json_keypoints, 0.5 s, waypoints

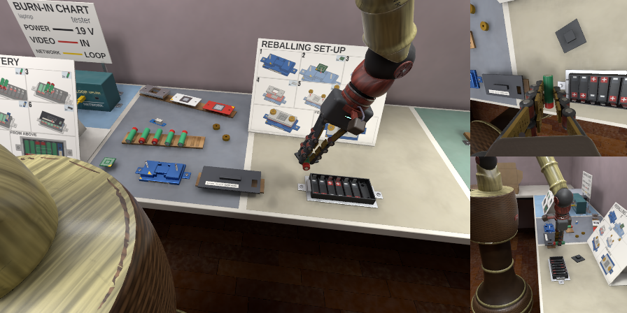R 553 -281 108, -10 32 -94, 28 -90 -33, 17. Base. Camera 19 -302 569, 67 28 -69, 41 -91 2
{"arm": {"points": [565.2, -319.5, 221.1, 548.4, -264.4, 114.2, 558.6, -297.7, 101.8]}, "base": [0.0, 0.0, 0.000]}

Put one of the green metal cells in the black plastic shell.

{"arm": {"points": [564.9, -377.6, 178.8, 547.7, -322.0, 73.4, 553.0, -339.7, 65.1]}, "base": [0.1, -0.1, 0.000]}
